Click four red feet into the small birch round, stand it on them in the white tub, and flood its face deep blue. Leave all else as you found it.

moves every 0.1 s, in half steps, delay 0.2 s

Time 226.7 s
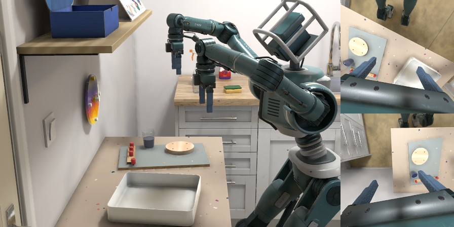C517 R506615782501600500514500401110e565578822 L529627681500600500515500401110e571584619

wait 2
R497510489 L502500486
R493524475499500502500 L503500470
R487546454498500506500 L506500447
R484562438499498508500e471520493 L509500433
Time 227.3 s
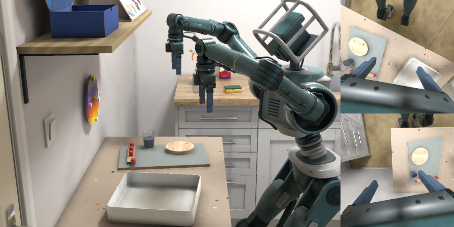C517 R505616781501600500514500401110e565578822 L529627680500600500515500401110e571584619

R481572429499498508500 L508500442
R480574426498498508500 L505500459
R480576424497500510500 L502500480
R480576424497500510500 L501500492
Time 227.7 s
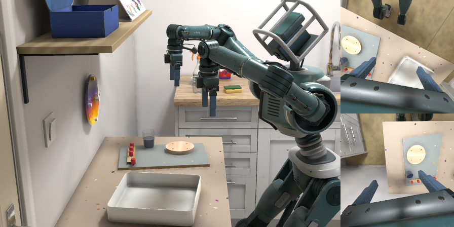C517 R502627769496600500515501401110e559581820 L530627668500600500515500401110e576588611

R480576424497498510500
R478576424497498510500e461508450
R480572426499498510500e465506447
R482566431499498508500e464510449
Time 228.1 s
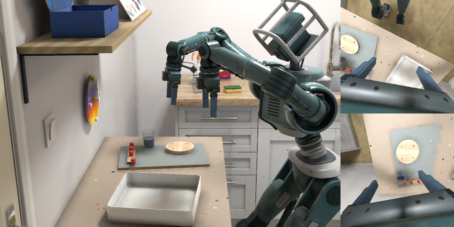C517 R498643754490599499515500401110e551584813 L531627666500600500515500401110e578588609

R487552448498498506500e470514461
R490534465496500505500e483508476
R495516484
hold
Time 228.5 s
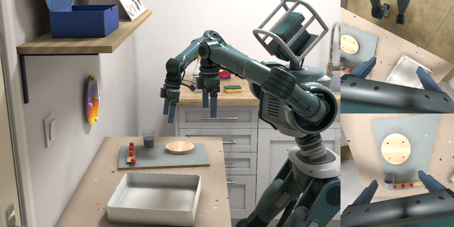C517 R495657740485599498516500401110e544586802 L530627665500600500515500401110e578588609

R500502500
hold
hold
hold
R487502502502500501460
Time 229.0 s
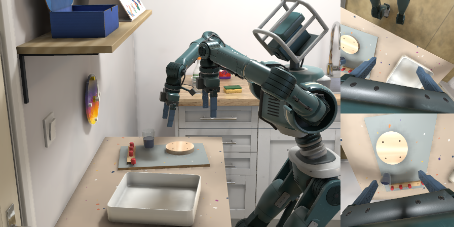C517 R494659738483599497516499401110e543586801 L530627666500600500515500401110e578588609

R468508507502500501460
R441516513500498500460
R421522517499498502460
R408524519499498502460 L500500500
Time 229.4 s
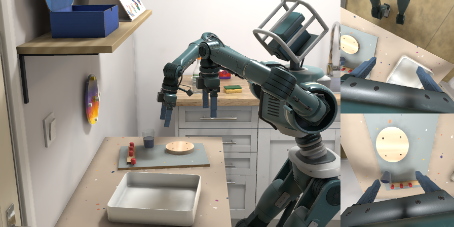C517 R490660739483599498516500401091e542587800 L531627665500600500515500401110e578588609

R403526519499498502460
R399526520499498504465
R403528519
R417532517
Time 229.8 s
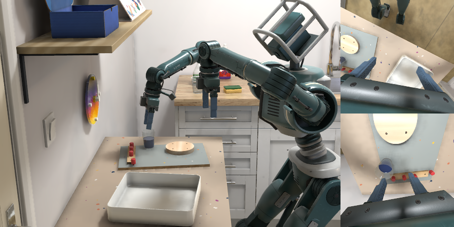C517 R471665743483598497518500402055e536596795 L531627665500600500515500401110e578588609

R435538513499498502500
R460542508
R480542502
R494534500
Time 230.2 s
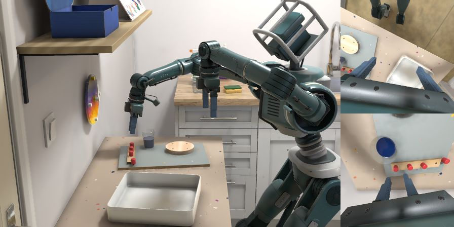C517 R455672746482598496519500402034e530607786 L531627665500600500515500401110e578588609

R498524499
R500512500
R500504500
hold
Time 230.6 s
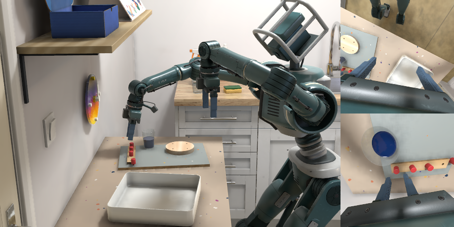C517 R454679746481598496519500402034e529612784 L531627665500600500515500401110e578588609

hold
R502510501e501496498
R502520501500500500493
R502530501
R500536500
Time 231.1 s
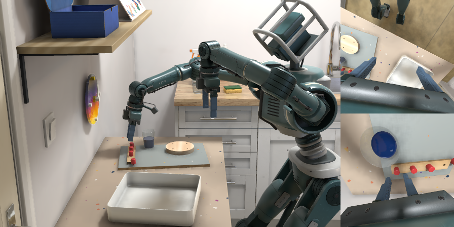C517 R454680746481598496519500402034e529612784 L531627665500600500515500401110e578588609

R500532500
R500522500
R500510500
hold
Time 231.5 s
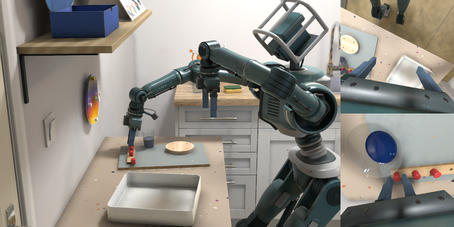C517 R454687746481598496519500402027e529615783 L531627665500600500515500401110e578588609

hold
R500500500500500500473
hold
hold
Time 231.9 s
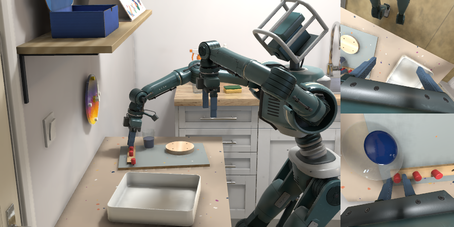C517 R454687746481598496519500402027e529615783 L531627665500600500515500401110e578588609

hold
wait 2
R500488500
R500474500
R500450500
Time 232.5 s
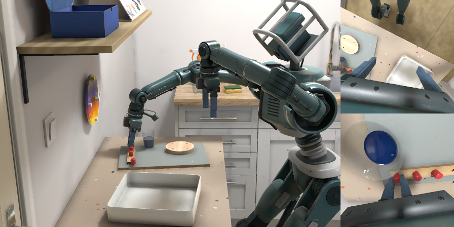C517 R454687746481598496519500402016e529615783 L531627665500600500515500401110e578588609

R502432501
R504424499
R509426497
R528440490
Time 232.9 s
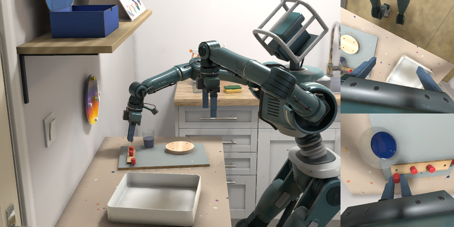C517 R454678746481598496519500402016e529611784 L531627665500600500515500401110e578588609

R551458485
R579478477e526446542
R595492472500500500500
R605500468
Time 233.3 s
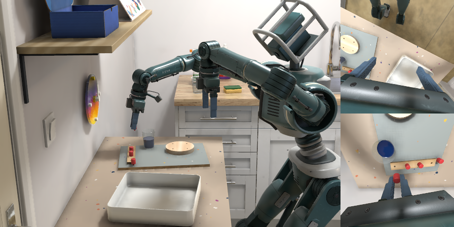C517 R460666745481598496519500402016e532602788 L531627665500600500515500401110e578588609

R605500467
R605502468
R598506470e520468511
R577522476
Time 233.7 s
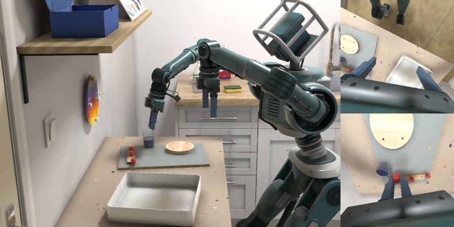C517 R480665738480598496519500402016e538593796 L531627665500600500515500401110e578589609

R554538484
R528554492
R509560497
R501552498e483534501
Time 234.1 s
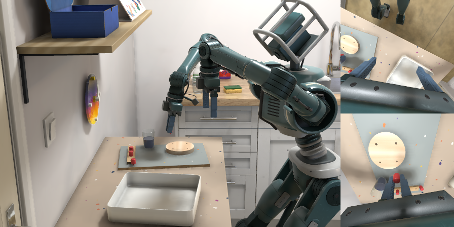C517 R497669734480598496519500402016e541589798 L531627665500600500515500401110e578588609

R498532499e486530504
R500516500e492518504
R499506502
R500502500
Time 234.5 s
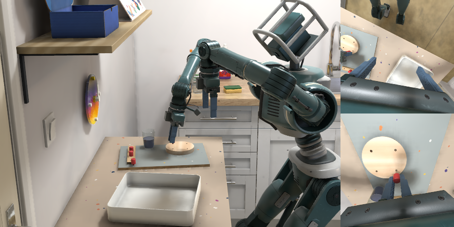C517 R498679733481598496519500402016e538594797 L531627665500600500515500401110e578588609

hold
hold
R501508498
R501516498
R501520498
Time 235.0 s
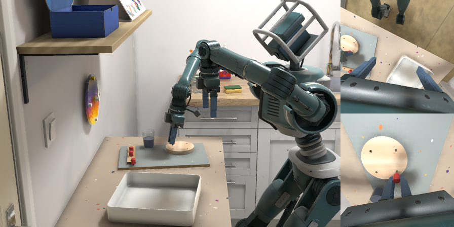C517 R498680733481598496519500402016e537595798 L531627665500600500515500401110e578588609

R500518500
R500516500
R500514500
hold
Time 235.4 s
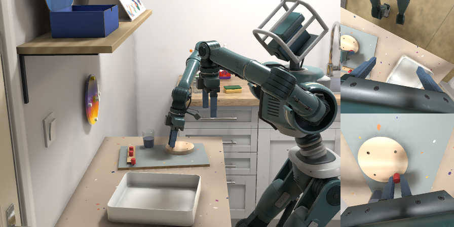C517 R498683733481598496519500402016e536597797 L531627665500600500515500401110e578588609

hold
hold
R500508500
R500516500
R500522500
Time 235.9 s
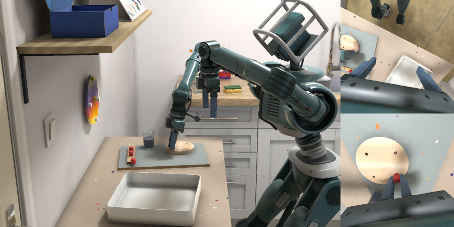C517 R498685733481598496519500402016e536598796 L531627665500600500515500401110e578588609

R500528500
R502524501
R501518503
R501504503
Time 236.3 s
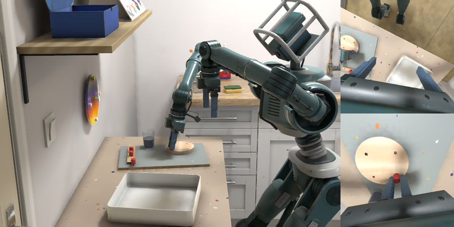C517 R498685733480598496519500402016e536598796 L531626666500600500515500401110e578588609

R501492503
R500490500
R500490500
hold
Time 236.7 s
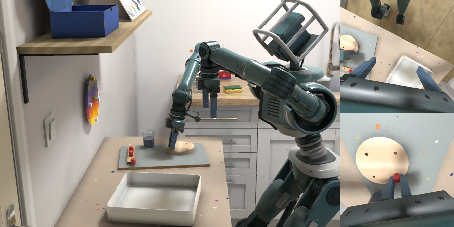C517 R498685733481598496519500402016e536598797 L530627665500600500515500401110e578589609

hold
hold
R500496500
R500492500
R500488500
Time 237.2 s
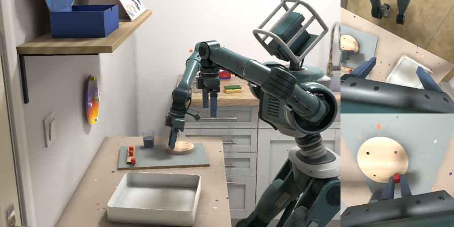C517 R498684733481598496519500402016e536597797 L531627665500600500515500401110e578588609

R501488498
hold
hold
hold
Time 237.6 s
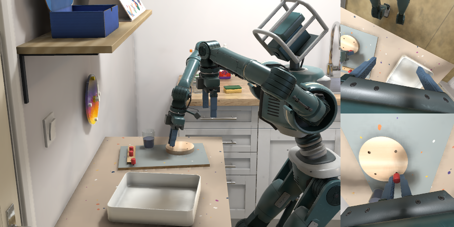C517 R498682733481598496519500402016e537597797 L531627666500600500515500401110e578588609

R500504500
R500510500
R500514500
R500514500
R500512500
